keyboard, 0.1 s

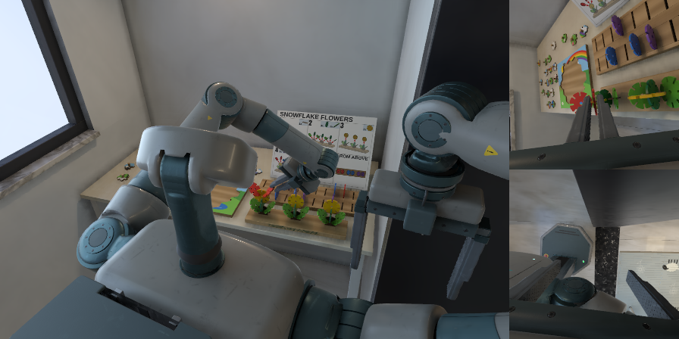R 206 424 346, 0 100 0, 90 0 -44, 128. L 38 683 950, -53 67 53, 68 71 -22, 12. Base. Camera 845, -3 54 84, 100 5 0

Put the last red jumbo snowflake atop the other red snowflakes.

L> d22 r5 w5 l4
